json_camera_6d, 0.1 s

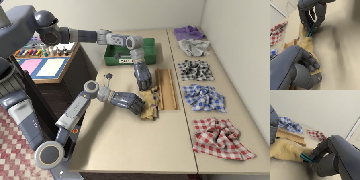R 22 81 797, 63 54 56, 73 -17 -66, 4, tips 17 37 124, 23 57 126, 4 55 125, -12 51 121, -28 51 109. L 29 -17 913, 5 66 75, -31 -71 64, 12, tips 15 -33 124, 21 -60 125, 4 -60 125, -13 -62 122, -27 -64 109. Base. Camera 641, -7 -72 -70
{"right": {"position": [0.022, 0.081, 0.797], "rotation": [0.261, -0.822, 0.506, 0.734, -0.172, -0.657], "gripper": 0.004, "thumb": [0.017, 0.037, 0.124], "index": [0.023, 0.057, 0.126], "middle": [0.004, 0.055, 0.125], "ring": [-0.012, 0.051, 0.121], "little": [-0.028, 0.051, 0.109]}, "left": {"position": [0.029, -0.017, 0.913], "rotation": [-0.950, 0.263, -0.168, -0.308, -0.705, 0.638], "gripper": 0.012, "thumb": [0.015, -0.033, 0.124], "index": [0.021, -0.060, 0.125], "middle": [0.004, -0.060, 0.125], "ring": [-0.013, -0.062, 0.122], "little": [-0.027, -0.064, 0.109]}, "base": [0.000, 0.000, 0.000]}

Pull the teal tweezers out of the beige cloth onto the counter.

{"right": {"position": [0.021, 0.082, 0.796], "rotation": [0.261, -0.822, 0.506, 0.734, -0.171, -0.657], "gripper": 0.000, "thumb": [0.018, 0.066, 0.111], "index": [0.020, 0.040, 0.119], "middle": [0.004, 0.046, 0.121], "ring": [-0.012, 0.047, 0.120], "little": [-0.028, 0.051, 0.109]}, "left": {"position": [0.029, -0.015, 0.916], "rotation": [-0.951, 0.260, -0.169, -0.307, -0.712, 0.632], "gripper": 0.013, "thumb": [0.015, -0.032, 0.124], "index": [0.022, -0.063, 0.126], "middle": [0.003, -0.061, 0.126], "ring": [-0.013, -0.063, 0.122], "little": [-0.027, -0.063, 0.109]}, "base": [0.000, 0.000, 0.000]}
